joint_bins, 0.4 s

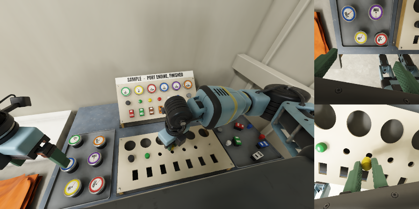R joints 90 37 -90 126 -102 90 64, 332 -122 973, 0 0 -100, 42 -91 0, 20. L joints 97 62 -67 139 104 -104 64, 286 250 1119, -1 0 -100, -24 -97 1, 110. Torso joints 503. Base. Head -11 44. Camera 114 -16 1432, 71 -14 -69, -20 -98 0

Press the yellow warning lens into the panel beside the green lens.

121 99 123 111 119 127 141 19 128 128 128 128 128 128 128 255 128 128 128 128 128 128
